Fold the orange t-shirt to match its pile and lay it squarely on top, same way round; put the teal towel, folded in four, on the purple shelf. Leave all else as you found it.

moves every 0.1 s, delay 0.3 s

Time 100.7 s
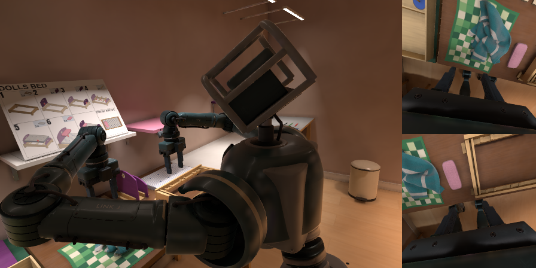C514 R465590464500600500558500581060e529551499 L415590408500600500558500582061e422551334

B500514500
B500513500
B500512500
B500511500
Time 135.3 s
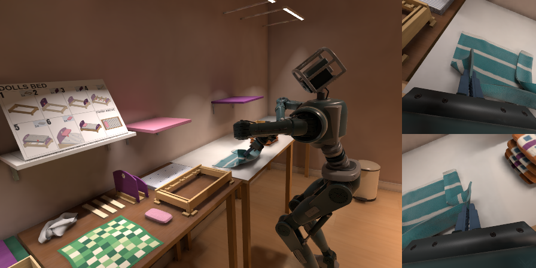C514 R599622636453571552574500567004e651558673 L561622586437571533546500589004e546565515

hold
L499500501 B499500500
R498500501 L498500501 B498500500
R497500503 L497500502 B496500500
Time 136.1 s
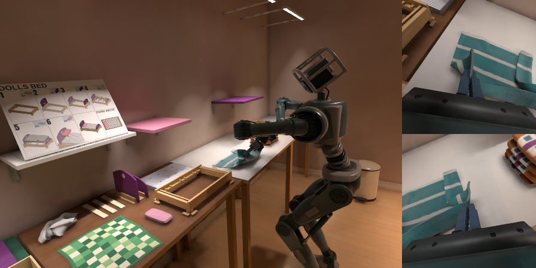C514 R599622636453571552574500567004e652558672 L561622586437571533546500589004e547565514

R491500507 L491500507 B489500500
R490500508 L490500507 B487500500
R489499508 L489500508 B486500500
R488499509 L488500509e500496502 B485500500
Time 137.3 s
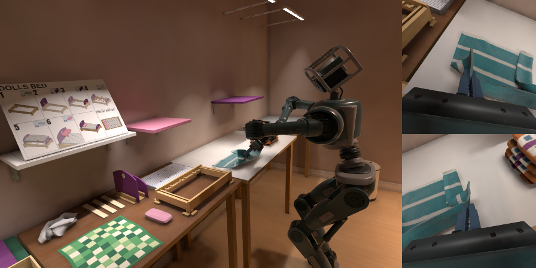C514 R599622636453571552574500567004e668557663 L560622587437571533546500589004e560564504

R487500510 L487500510 B483500500
R488500509500499501500 L487499509 B484500500
R488499509 L488499509 B485500500
R488500509 L489500509 B486500500
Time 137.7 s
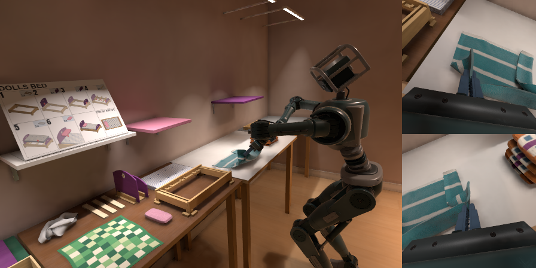C514 R598622636453571552574500567004e673557658 L560622586437571533546500589004e566563502

R489500508 L490500508 B487500500
R491500507 L490500507 B488500500
R492500506 L491500506 B489500500
R493500505 L493500505 B491500500
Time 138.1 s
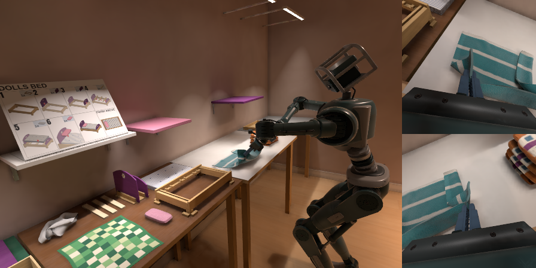C514 R598622636452571552574500568004e677558655 L560622586437571533546500589004e571564500

R493500505 L494500504 B492500500
R495500504 L495500504 B493500500
R496500503 L496500503 B495500500
L498500502 B497500500
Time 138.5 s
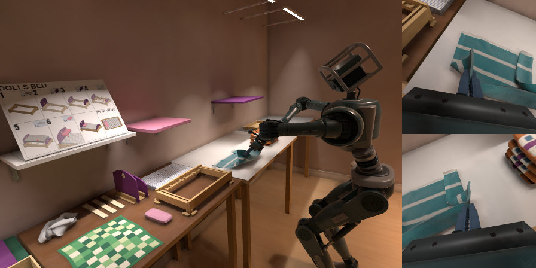C514 R598622636452571552573500568004e680558652 L560622586437571533546500589004e574564499

hold
hold
R500500500 L500500500
hold
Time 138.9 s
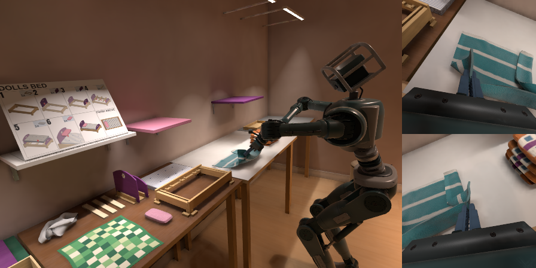C514 R599622636452571552574500568004e681558651 L561622586437571533546500589004e575564498

hold
R503503498502499501500 L502503498501501502500
R506506496504499503500 L505506496502501504500
R509510494506498506500 L509509493504502507500
R511512492507497507500 L511511492505503509500
R512513491508497507500 L512513491505503510500
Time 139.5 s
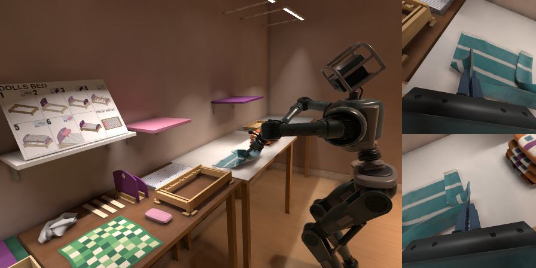C514 R599623635451569553573500568004e681559651 L561623586436569534547500588004e575565498

R512513491508497507500 L512513491505503510500
R512514491508496508500 L512514491505503510500
R512515490507496508500e491507495 L512514491506504509500
R512515489507496508500e474484480 L512514491506504509500e502515497
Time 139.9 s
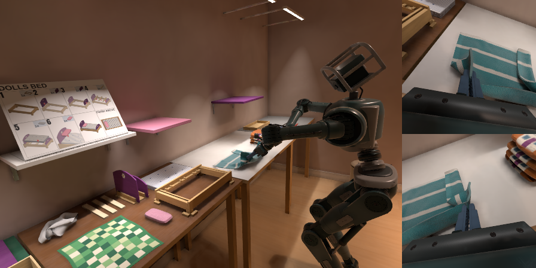C514 R604628632443558558571500571004e680564651 L566628582430558541550500587004e576571495

R511513491507497508500e459468464 L511514491506504509500
R510510494506498506500e463472464 L510511493505503508500
R508508498504499504500e474485471 L507509495503502505500
R504504500502499502500e487494484 L504504498502501503500
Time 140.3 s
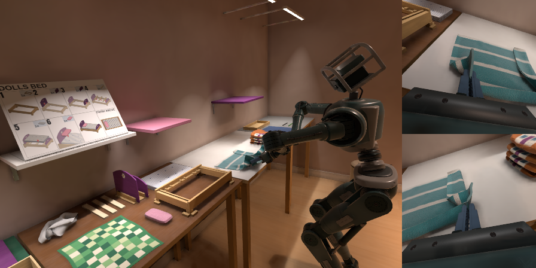C514 R608634628433544559566500575004e671560643 L570634579425545549554500584004e576578494

Re495497493
R500500500
R500500500500500500500
R500500500
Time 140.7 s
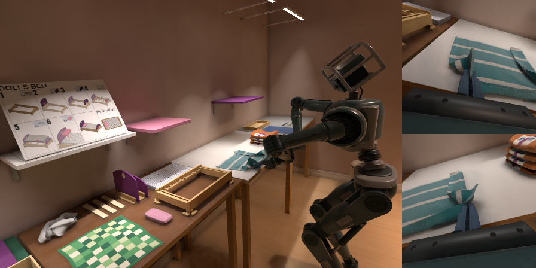C514 R611637626429538560565500576004e663555635 L573637577423537552556500583004e577581494

hold
hold
hold
hold
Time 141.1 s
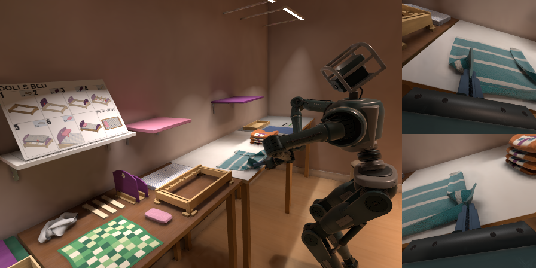C514 R611637626430538560565500576004e663556635 L573637577423537552556500583004e577581494

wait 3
R500500500500500500536 L500501500500501500536
L501500500499500499500
R501499499499500498500 L501499499498500498500
R503498498498500497500 L502497499498500497500
R504496498497500497500 L503496497498501496500
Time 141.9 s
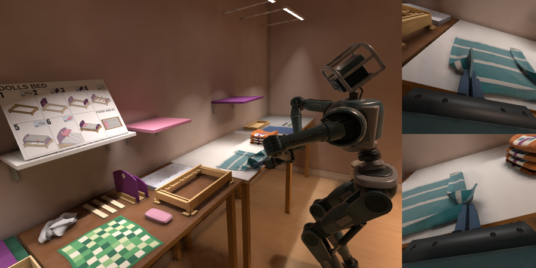C514 R611637626430538560565500576009e663556635 L573637577424537553557500582004e577581494

R507494496495500495500 L505493494497500495500
R510489495494500493500 L507490491495500493500
R513483494493499491500 L509484490493501490500
R514478494491498489500 L510478488492502488500
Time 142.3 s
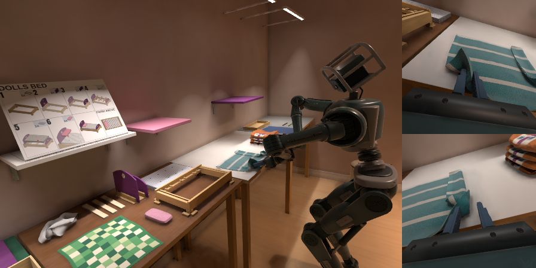C514 R612636626431542559565500576040e665552637 L574635576426543551557500582024e576578492

R514470495489498487500e539468522 L509469488491502487500e500466481
R512462496489498486500e550475529 L507462489490502485500e502460481
R510456500488498485500e552471522 L503456492488502485500
R507456501489497486500e545466509 L501456493489502485500
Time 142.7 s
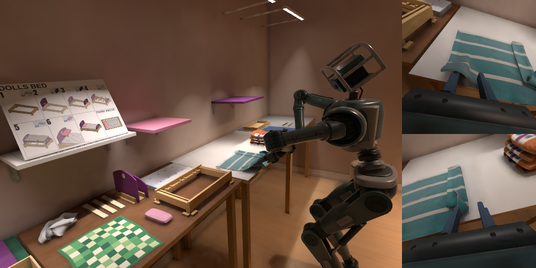C514 R618628623437558552564500577040e676539642 L578628571434558547558500581040e576569485

R503471500493498491500e528475502 L500471495493502490500
R501490500 L501490498
L500501500
R499501501500500500500
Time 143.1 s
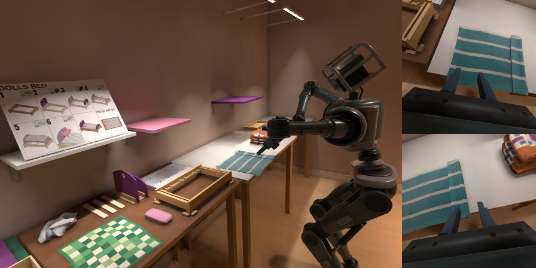C514 R622610623449576539561500579040e694528647 L579610568448576539560500580040e578554478

hold
hold
hold
hold
